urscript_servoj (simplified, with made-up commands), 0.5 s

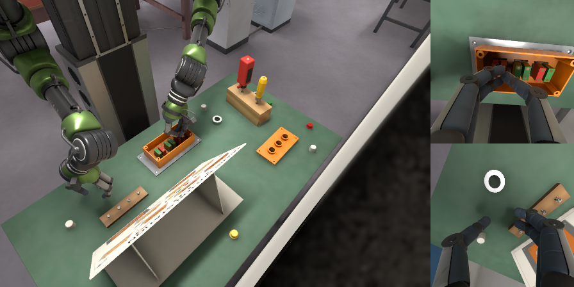R joints 5 -38 117 -31 -105 -51, 159 -282 913, 0 0 -100, 70 72 0, 40, tips 0 -29 145, 12 28 146, -12 28 146. L joints -55 -37 116 29 -49 131, 157 42 912, 0 0 -100, 0 -100 0, 0, tips 0 7 145, 12 -4 146, -12 -4 147. Torso joints 816. Base. Camera 619 -310 1604, -38 47 -79, 73 68 6
right: servoj([0.0790, -0.6602, 2.0389, -0.5382, -1.8293, -0.8979])
right: rq_move(175)
right: set_thumb([0.000, -0.029, 0.145])
right: set_index([0.012, 0.028, 0.146])
right: set_middle([-0.012, 0.028, 0.146])
left: servoj([-0.9534, -0.6472, 2.0325, 0.5127, -0.8572, 2.2933])
left: rq_move(255)
left: set_thumb([0.000, 0.007, 0.145])
left: set_index([0.012, -0.004, 0.146])
left: set_middle([-0.012, -0.004, 0.147])
set_torso([0.816])
set_base([0.000, 0.000, 0.0000])

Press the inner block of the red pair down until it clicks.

right: servoj([0.0794, -0.6583, 2.0375, -0.5384, -1.8299, -0.8989])
right: rq_move(174)
left: servoj([-0.9469, -0.6364, 1.9575, 0.5473, -0.8047, 2.2419])
left: set_thumb([0.000, 0.006, 0.145])
left: set_middle([-0.012, -0.004, 0.146])
